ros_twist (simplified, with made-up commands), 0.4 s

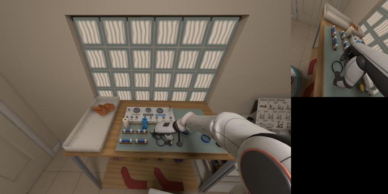R 439 145 35, 0 -1 -100, 35 94 -1, 31, tips 22 30 160, 22 104 161, 9 61 105, -14 57 94, -30 55 85. Base. Camera 27 174 697, 80 16 -58, 19 -98 0

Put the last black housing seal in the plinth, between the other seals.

twist: {linear: {x: 0.001, y: 0.000, z: -0.024}, angular: {x: -0.02, y: 0.00, z: 0.00}}
gripper: {position: 0.032}
thumb: {thumb_x: 0.000, thumb_y: 0.000, thumb_z: 0.000}
index: {index_x: 0.000, index_y: 0.000, index_z: 0.000}
middle: {middle_x: 0.000, middle_y: 0.000, middle_z: 0.000}
ring: {ring_x: 0.000, ring_y: 0.000, ring_z: 0.000}
little: {little_x: 0.000, little_y: 0.000, little_z: 0.000}
cmd_vel: {linear: {x: 0.000, y: 0.000}, angular: {z: 0.000}}
